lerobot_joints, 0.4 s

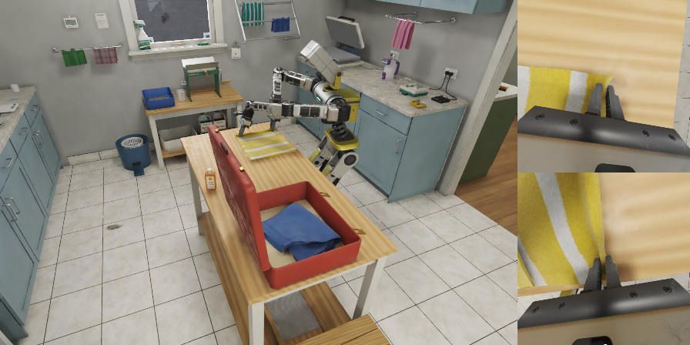R joints 101 43 -111 124 80 -68 -111, 379 -124 866, 16 9 -98, 23 -97 -5, 9. L joints 89 -16 -105 36 81 -71 -120, 600 -74 867, 38 8 -92, 7 -100 -6, 9. Torso joints 358. Base. Camera 750 1787 1818, -12 -82 -56, -99 15 -1
{"right_j1.pos": 101.2, "right_j2.pos": 43.1, "right_j3.pos": -111.2, "right_j4.pos": 124.2, "right_j5.pos": 80.4, "right_j6.pos": -67.6, "right_j7.pos": -110.6, "right_grip.pos": 8, "left_j1.pos": 89.3, "left_j2.pos": -16.1, "left_j3.pos": -105.4, "left_j4.pos": 36.3, "left_j5.pos": 80.8, "left_j6.pos": -71.1, "left_j7.pos": -120.1, "left_grip.pos": 8, "t1.pos": 358.0, "forward.pos": 0.0, "left.pos": 0.0, "turn_left.pos": 0.0}

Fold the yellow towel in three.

{"right_j1.pos": 100.6, "right_j2.pos": 41.4, "right_j3.pos": -111.3, "right_j4.pos": 124.0, "right_j5.pos": 79.9, "right_j6.pos": -67.7, "right_j7.pos": -109.2, "right_grip.pos": 8, "left_j1.pos": 89.3, "left_j2.pos": -14.2, "left_j3.pos": -105.4, "left_j4.pos": 38.9, "left_j5.pos": 80.8, "left_j6.pos": -71.2, "left_j7.pos": -119.4, "left_grip.pos": 4, "t1.pos": 357.4, "forward.pos": 0.0, "left.pos": 0.1, "turn_left.pos": 0.0}
